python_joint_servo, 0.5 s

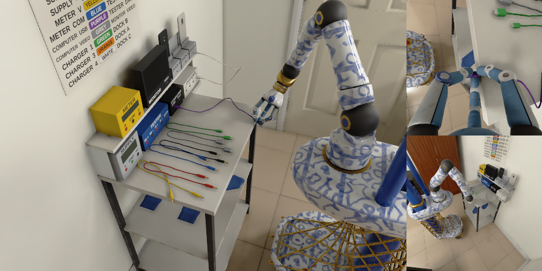R joints 50 39 1 117 52 48 -61, 413 -176 831, 35 51 -79, 84 -54 2, 9, tips 0 -11 146, 13 6 145, -9 6 147. Torso joints 514. Base. Camera 180 912 1749, 31 -67 -67, -92 -38 -4
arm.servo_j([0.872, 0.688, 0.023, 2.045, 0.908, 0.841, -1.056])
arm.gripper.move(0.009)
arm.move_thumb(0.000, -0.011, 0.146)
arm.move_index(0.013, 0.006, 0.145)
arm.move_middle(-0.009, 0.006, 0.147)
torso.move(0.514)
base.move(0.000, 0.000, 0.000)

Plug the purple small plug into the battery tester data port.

arm.servo_j([0.637, 0.576, -0.107, 2.042, 0.578, 0.697, -0.948])
arm.gripper.move(0.000)
arm.move_thumb(0.000, -0.007, 0.144)
arm.move_index(0.009, 0.005, 0.143)
arm.move_middle(-0.001, 0.001, 0.143)
